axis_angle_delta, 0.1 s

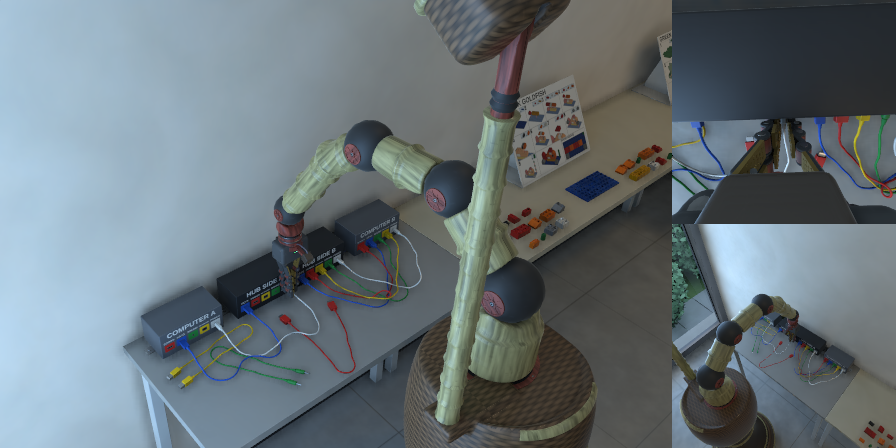R 695 104 46, 1 0 -100, 11 -99 0, 10. Base. Camera -593 879 1423, 65 -46 -61, -57 -82 3

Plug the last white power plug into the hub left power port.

position: -0.2 -0.1 0.1; rotation: -0.35 -0.57 -0.74 0.2; gripper: 0.6
base: 0.0 0.0 0.0
